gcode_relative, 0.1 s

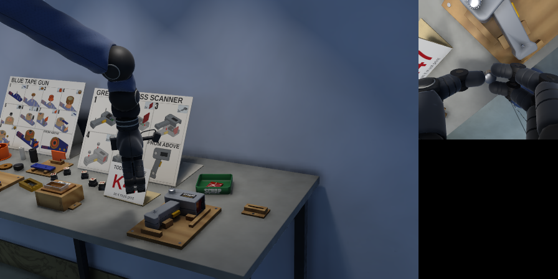R 568 -567 926, -1 0 -100, -100 -4 1, 6, tips 0 -16 158, 15 13 159, -15 12 160. Camera -708 -585 1520, 93 -14 -34, -17 -98 -5

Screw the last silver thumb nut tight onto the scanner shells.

G91 G1 X-5.1 Y-4.3 Z0.3 A0.0 B-0.4 C10.1 S0.0
